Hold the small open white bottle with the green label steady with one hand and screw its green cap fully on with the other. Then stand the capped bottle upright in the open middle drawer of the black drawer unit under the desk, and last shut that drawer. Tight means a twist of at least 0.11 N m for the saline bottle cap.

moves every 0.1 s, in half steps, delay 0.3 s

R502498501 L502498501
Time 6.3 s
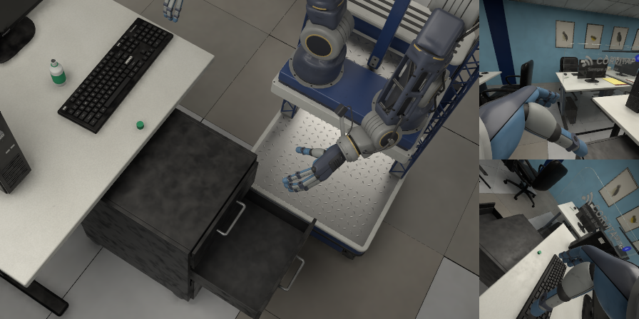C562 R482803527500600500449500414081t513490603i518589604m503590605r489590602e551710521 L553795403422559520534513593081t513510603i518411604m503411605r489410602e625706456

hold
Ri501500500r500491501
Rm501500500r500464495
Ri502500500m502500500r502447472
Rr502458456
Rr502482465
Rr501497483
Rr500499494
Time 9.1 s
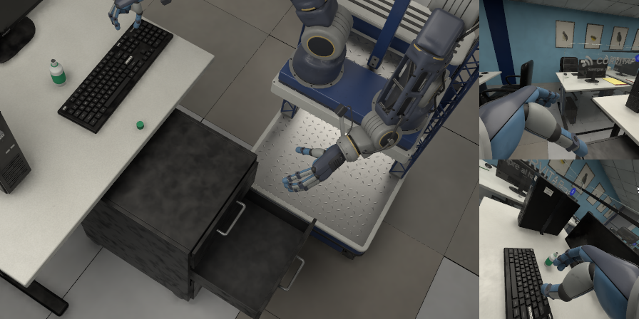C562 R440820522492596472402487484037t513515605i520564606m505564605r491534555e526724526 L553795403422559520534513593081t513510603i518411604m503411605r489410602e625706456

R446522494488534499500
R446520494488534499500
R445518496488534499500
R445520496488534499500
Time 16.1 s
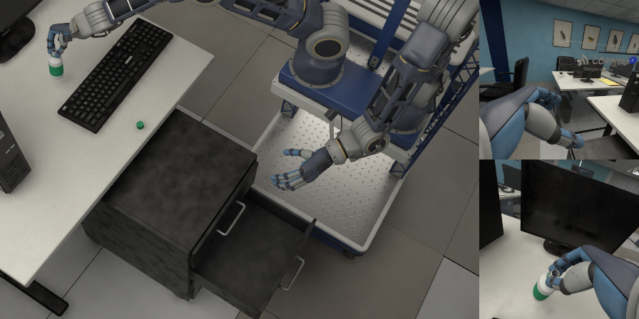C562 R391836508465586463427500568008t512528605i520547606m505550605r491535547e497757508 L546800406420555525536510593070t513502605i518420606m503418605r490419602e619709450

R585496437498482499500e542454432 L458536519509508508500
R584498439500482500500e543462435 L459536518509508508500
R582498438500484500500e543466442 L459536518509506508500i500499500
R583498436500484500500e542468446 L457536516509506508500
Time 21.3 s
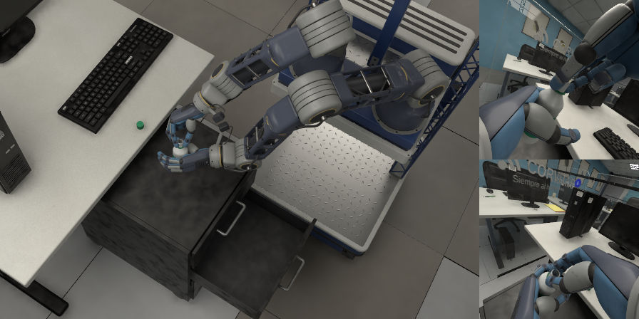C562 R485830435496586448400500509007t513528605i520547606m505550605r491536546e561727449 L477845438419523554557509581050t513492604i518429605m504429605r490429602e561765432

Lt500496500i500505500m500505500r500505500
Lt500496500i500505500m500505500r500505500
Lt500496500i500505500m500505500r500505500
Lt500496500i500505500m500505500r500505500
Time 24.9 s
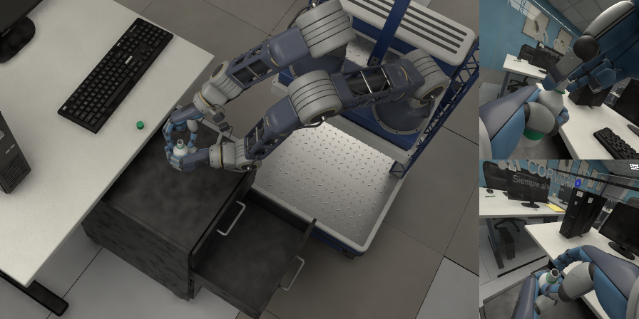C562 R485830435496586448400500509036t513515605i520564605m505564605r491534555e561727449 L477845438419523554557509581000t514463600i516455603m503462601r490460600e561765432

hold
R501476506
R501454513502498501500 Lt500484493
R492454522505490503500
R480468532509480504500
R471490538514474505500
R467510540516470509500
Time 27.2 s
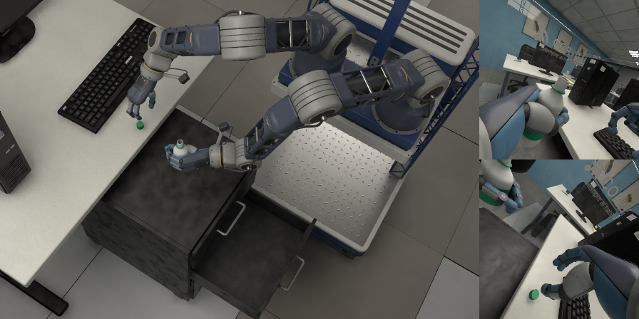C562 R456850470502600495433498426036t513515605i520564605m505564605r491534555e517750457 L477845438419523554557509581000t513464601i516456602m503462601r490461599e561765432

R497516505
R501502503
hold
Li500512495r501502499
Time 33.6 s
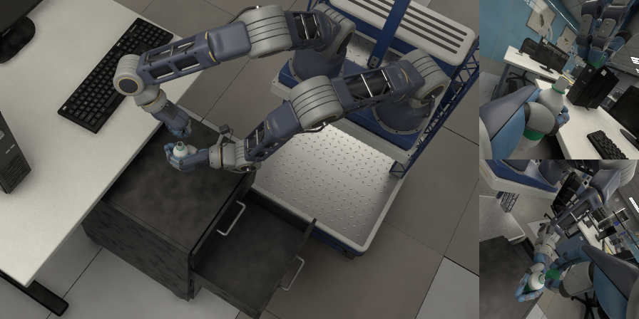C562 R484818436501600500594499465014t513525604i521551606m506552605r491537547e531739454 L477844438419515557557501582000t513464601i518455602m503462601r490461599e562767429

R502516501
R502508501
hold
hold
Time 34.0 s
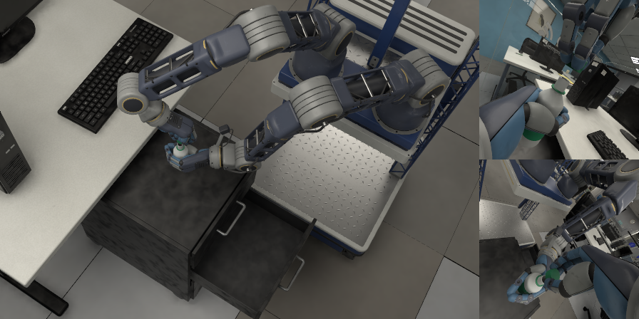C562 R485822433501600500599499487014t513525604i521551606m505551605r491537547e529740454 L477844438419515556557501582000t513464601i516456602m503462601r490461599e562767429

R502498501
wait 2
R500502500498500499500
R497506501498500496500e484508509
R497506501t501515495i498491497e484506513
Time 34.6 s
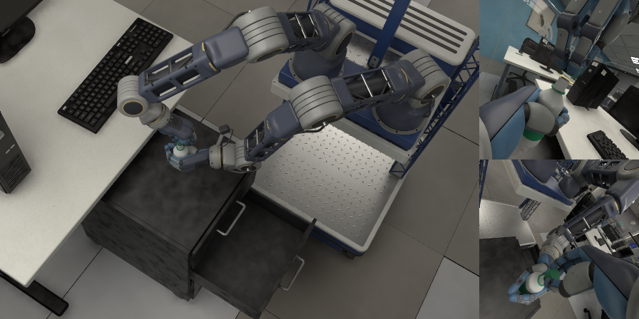C562 R485824433501600500599499487014t514525604i521551606m505551604r491537547e528741454 L477844438419515556557501582000t513464601i516456602m503462601r490461599e562767429

R500506500498500499500e489502509
hold
hold
hold
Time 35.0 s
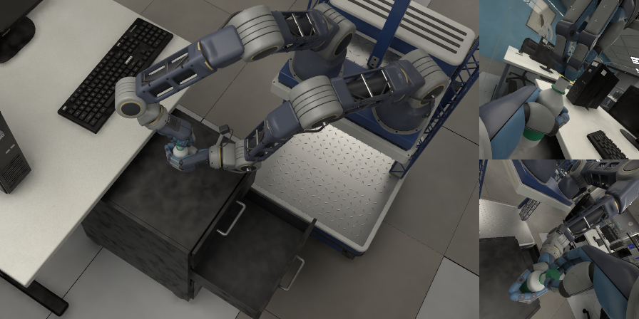C562 R485825433503600499599497487014t514525604i520551606m505551605r491537547e526742455 L477844438419515556557501582000t513464601i516456602m503462601r490461599e562767429

R502502501
R502506501
R502508501
R502506501
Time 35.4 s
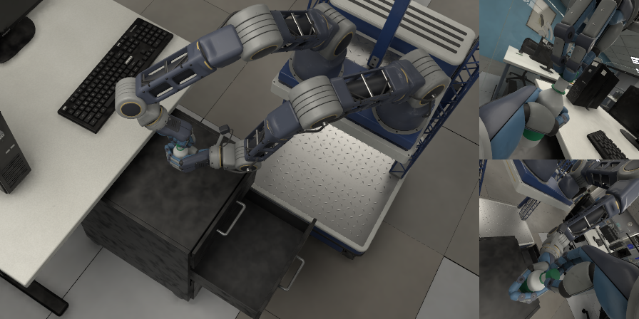C562 R485826433503600499599497487014t513525604i520551606m505551605r491537547e525742456 L477844438419515556557501582000t513464601i516456602m503462601r490461599e562767429

hold
hold
Rt500515496
hold
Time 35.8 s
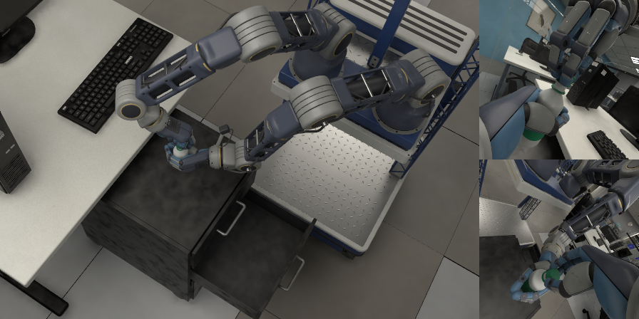C562 R485827433503600499599497487014t513525604i520551606m505551605r491537547e525743455 L477844438419515556557501582000t513464601i516456602m503462601r490461599e562767429

hold
R503500502
R503502502
R503504499
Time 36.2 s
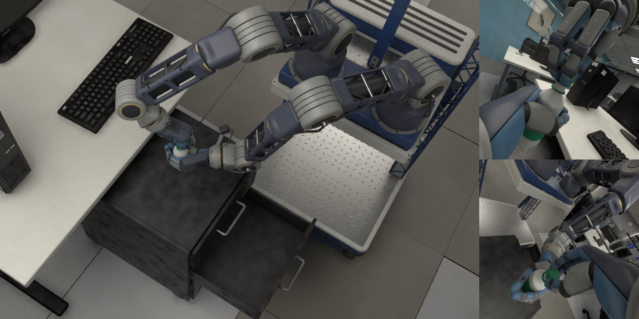C562 R485827433503600499599497487014t512525604i520551606m505551605r491537547e525743455 L477844438419515556557501582000t513464601i516456602m503462601r490461599e562767429

hold
R502500501
Lt500484493i500512494r500501500
hold
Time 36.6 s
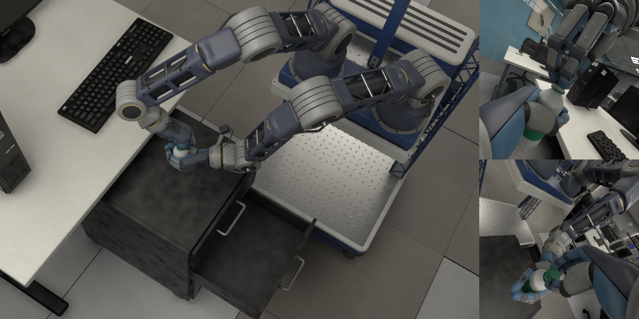C562 R485828433503600499599497487014t512525605i520551606m505552605r491537547e525743455 L477845438419515556557501582000t513464601i516456602m503462601r490461599e562767429

Li500510495
Li499508497
hold
R502500501500504500500t503518494i498490496m500493497
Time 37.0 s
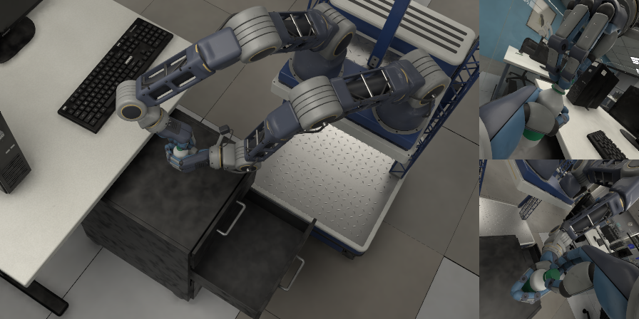C562 R485828433503600499599497487014t512525605i520551606m505552605r491537547e525743455 L477845438419514557557501582000t513464601i518457602m503462601r490460600e562767429

R502500501500528500500t504526490i497486495m500490496
R502500501501554498500t504527489i497485494m500489495 Li499510496r501503499
R502500501499566497500
R502500501498568499500e514476515
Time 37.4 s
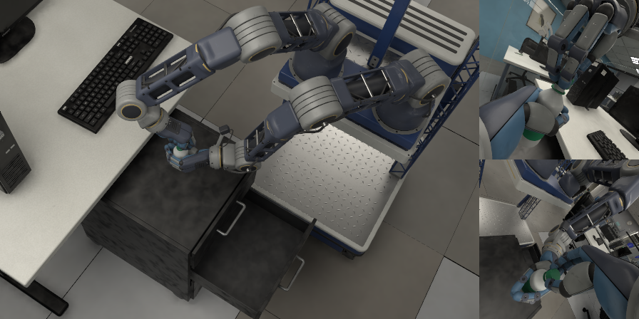C562 R485828433503600499599497484014t512525604i520551605m505551605r491537547e525743455 L477845438419514557557501582000t513464601i518456602m503462601r490460600e562767429

R502500501500568500500 Lt501485494i500511495r500503498
R502498501501566498500
R502498501501566498500 Li499509496r500502499
R502500501500568500500 Lt500484493i497504499r500501500
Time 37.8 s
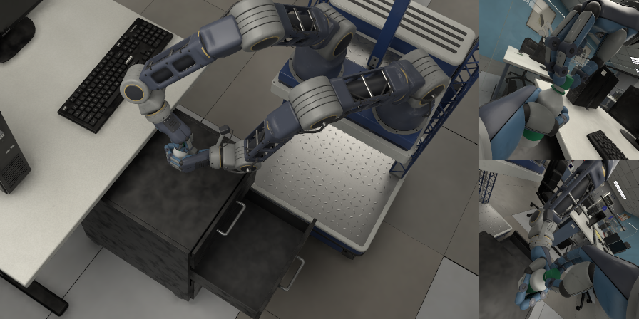C562 R485829433503600497579496439013t512526604i520551605m505552605r491537547e526738459 L477845438419514557557501582000t513464601i517456603m503462601r490461600e562767429

R503500499500568500500
R503500499500566500500e534472504 Li498508496
R502500501500566500500 Li499511495
R502500501501566498500
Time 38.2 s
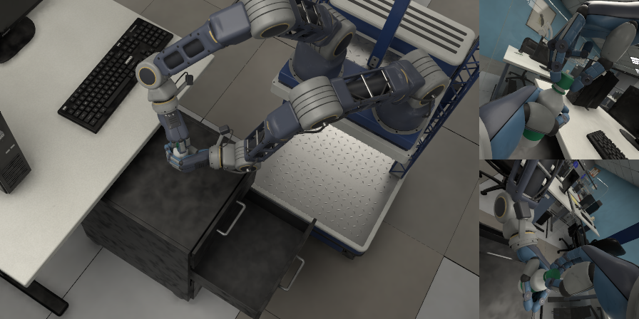C562 R485829433503600497539496408013t512526604i520551605m505552605r491537547e531731463 L477844438419514557557501582000t513464601i518456603m503462601r490461599e562767429

R502500501501566498500
R502498501500566500500
R502498501500568500500
R503500499500568500500
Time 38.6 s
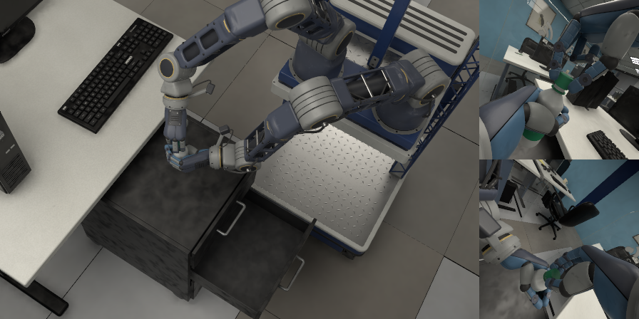C562 R485829433502600496490496401013t512526604i520551605m505552605r491537547e538725464 L477845438419514557557501582000t513464601i518457602m503462601r490461599e562767429

R503500499500566500500
R502498501501566498500
R502498501503566499500
R503500499502566501500
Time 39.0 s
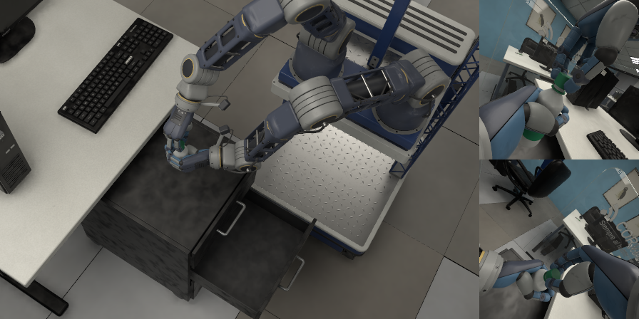C562 R485829433501600495442497419013t512526604i520551605m505552605r491537547e547720465 L477844438419514557557501582000t513464601i518457602m503462601r490461599e562767429

R501500498500566500500
R500498500500568500500
R500498500500568500500
R501500498501566498500e531520463
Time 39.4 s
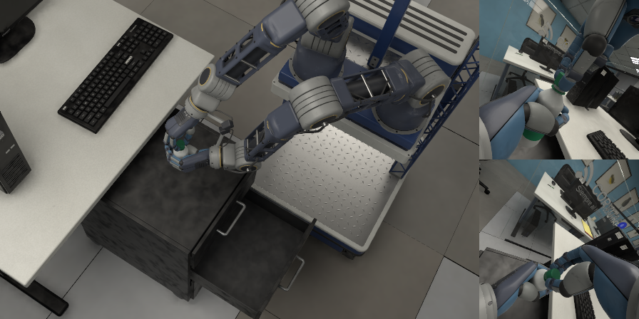C562 R485829433500600496410498457013t512526604i520551605m505552605r491537547e556720461 L477844438419514557557501582000t513464601i518457602m503462601r490461599e562767429

R502500501501566498500e506514480 L502498501500500500500
R500500500502568501500e487508494 Lt502485494i499508496
R500498500502568501500e472508498
R500498500500566500500t506526489e461510500
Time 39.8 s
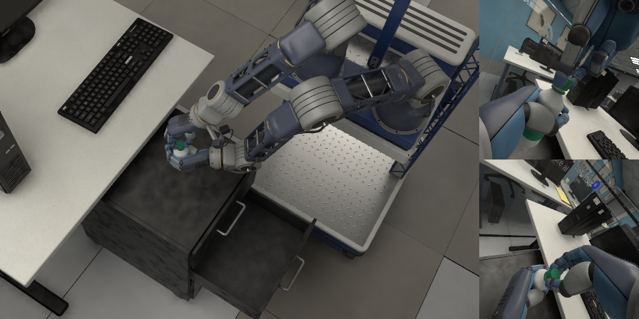C562 R485829433500600497400500506013t512526604i520551605m505552605r491537547e565723452 L477844438419514557557501582000t513464601i518457602m503462601r490461599e562767429

R502500501501566498500e454512500
R502500501501566498500e450518499
R502500501501568498500e444522500
R502500501501568498500e440524502
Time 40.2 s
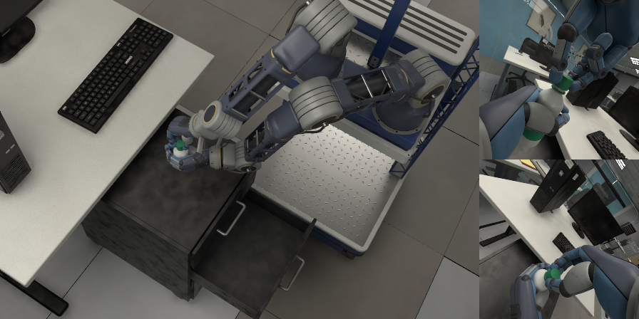C562 R485829433499600498416500554013t512526604i520551605m505552605r491537547e560725451 L477844438419514557557501582000t513464601i518457602m503462601r490461599e562767429

R501500503501566498500e439526504
R502500501501566498500e437528507
R502500501501566498500e436530512
R502500501498566499500e435532516
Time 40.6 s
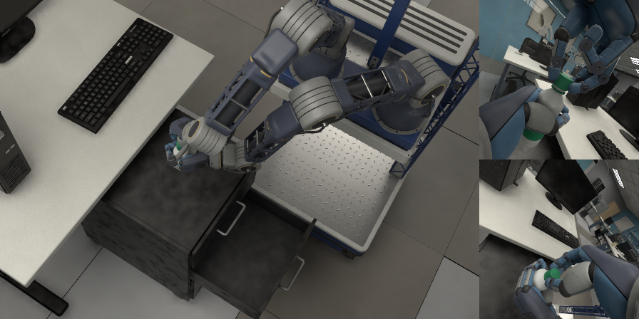C562 R485829433499600499453500588013t513526604i520551606m505552605r491537547e549729451 L477844438419514557557501582000t513464601i519457602m503462601r490461599e562767429

R502500501498568499500e435532521
R501500503501568498500e435534523
R501500503501566498500e436534529
R502500501501562498500e444530532
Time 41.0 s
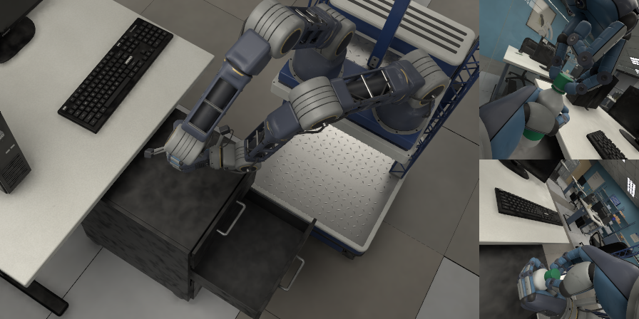C562 R485829433500600499502501600013t511526604i520551605m505552605r491537547e535735454 L477845438419514557557501582000t513464601i519457602m503462601r490460600e562767429

R503500502498540499500t511526489m499486494
hold
R503500499500502500500t515526489
Lr501503498
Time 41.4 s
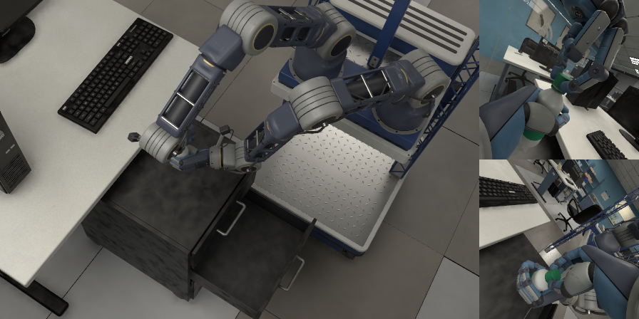C562 R485829433501600501547499588012t506527604i520549605m505553605r491537547e522742460 L477844438419514557558501582000t513464601i519457602m503462601r490460600e562767429

hold
Rt511520492i498490496m500489495
Rt502507498i499497499m500496499
Rt498499500i500501500m500501500
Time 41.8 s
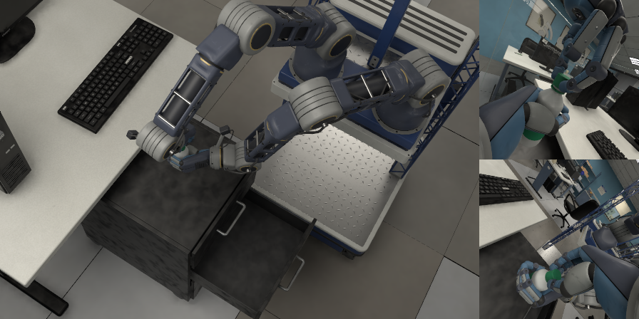C562 R485829433501600500549499587012t509526604i520549605m504553605r491537547e521742461 L477845438419514557558501582000t513464601i519457602m503462601r490461599e562767429

Rt498497500i500504500m500503500
Rt500496500i500505500m500505500
R503498502t503490500i501513500m500511500r500499504
Rt505492501i500513500m500507500r500497505
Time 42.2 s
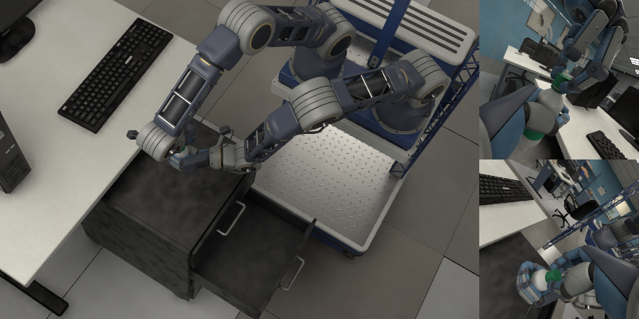C562 R485829433501600500549499587015t506524604i521550605m505555606r491537547e521742461 L477845438419514557558501582000t513464601i519457602m503462601r490461598e562767429

Rt504495501i499508500r500498505
Rt503499500i499501500m501499500r500499504
Rr500500504 Lt502484493r500501500
hold
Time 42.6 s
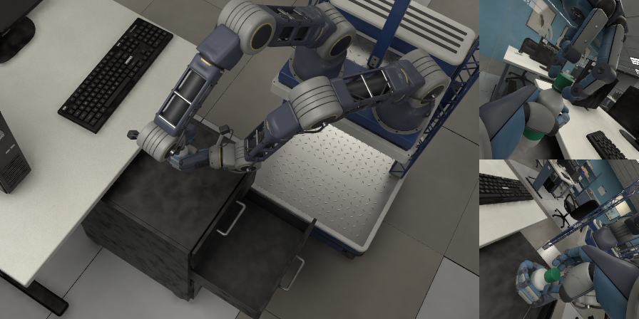C562 R485829433501600500549499587035t510516605i521563605m505563606r491534551e521742461 L477844438419514557557501582000t513464601i519457602m503462601r490461598e562767429

hold
R502498501498482506500t501500500e499494512
R503496502498462513500e501482523
R505494503499446519500e514468522
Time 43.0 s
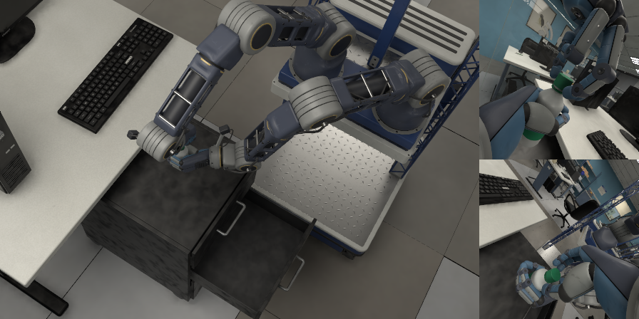C562 R485829433501600500549499587034t512516604i520563605m506562606r491534555e521742461 L477844438419514557557501582000t513464601i519457602m503462601r490461599e562767429

R504494501498436520500
R504494501498432523500
R505492503498430523500
R504492505498430523500
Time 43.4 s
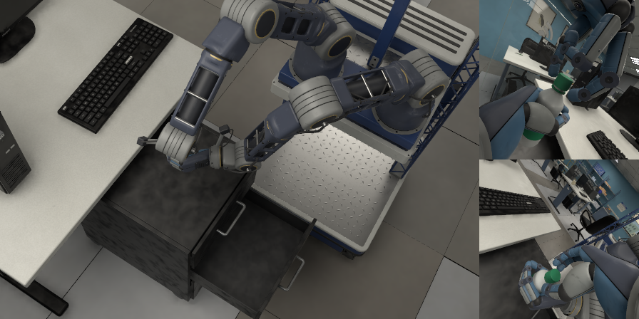C562 R485829433491600498519504598034t513516604i520563605m506562606r491534555e522738464 L477844438419514557557501582000t513464601i519457602m503462601r490461599e562767429

R504494505496432524500
R502496504494430523500
R501496506492430519500
R501498506490434515500
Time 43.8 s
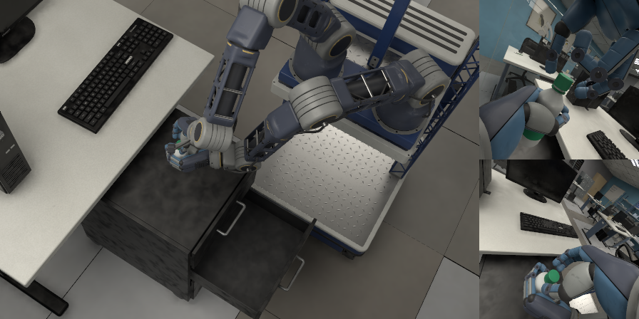C562 R485828433477597487466504594034t513516604i520563605m506562606r491534555e532728467 L477844438419514557557501582000t513464601i519457602m503462601r490461599e562767429

R499498504486436513500
R498500506484440509500e503482541
R501502506485444507500e483492549
R499502504487446505500e463500564
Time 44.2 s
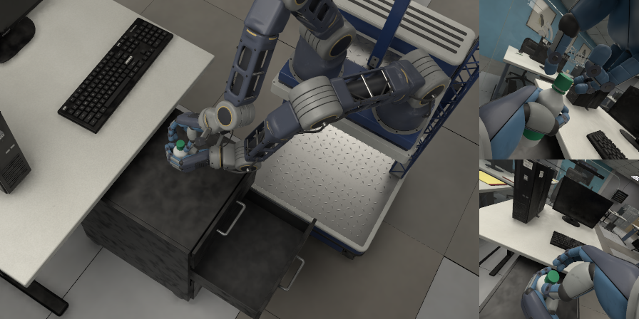C562 R485828433476592468424503565034t513516604i520563605m506562606r491534555e540720473 L477844438419514557557501582000t513464601i519457602m503462601r490461599e562767429

R499502502485446504500e444510581
R498502503482446505500
R498500503482444505500
R497502501482440505500e434542610
